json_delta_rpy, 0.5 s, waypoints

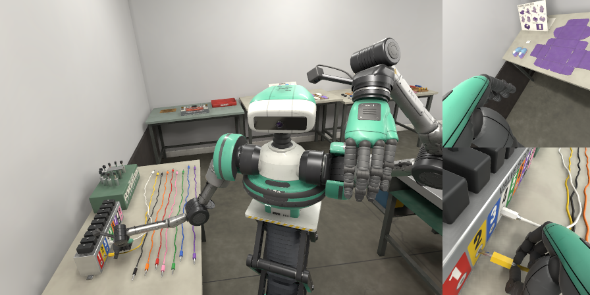R 286 -708 845, 27 -23 -93, -86 -49 -13, 0, tips 18 36 107, 19 53 108, 7 45 63, -10 43 55, -22 42 51. L 406 223 1500, 0 0 -100, -100 0 0, 96, tips 15 12 123, 21 -106 124, 4 -106 125, -13 -107 122, -28 -104 102. Base. Camera 887 200 1766, -81 -42 -40, -42 90 -9

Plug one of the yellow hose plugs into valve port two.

{"right": {"position": {"x": 8.8, "y": -14.0, "z": 1.5}, "grip": 0.01, "thumb": {"thumb_x": 1.9, "thumb_y": 17.0, "thumb_z": -10.0}, "index": {"index_x": 3.0, "index_y": -16.0, "index_z": -11.0}, "ring": {"ring_x": -0.2, "ring_y": 0.0, "ring_z": 0.1}, "little": {"little_x": 0.7, "little_y": -0.8, "little_z": 0.9}}, "left": {"position": {"x": -0.1, "y": 0.3, "z": 0.0}}, "base": {"forward": -0.1, "left": 0.1, "turn_left": 0.0}}
